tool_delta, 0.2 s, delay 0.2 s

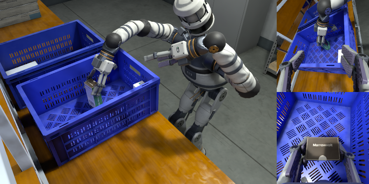R -231 715 838, -46 75 -47, -71 0 70, 57. L 42 533 778, -81 49 32, 57 57 59, 84. Camera 1763, -2 66 75, 100 3 0

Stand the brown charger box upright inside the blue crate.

R499500502500500500527 L499500500
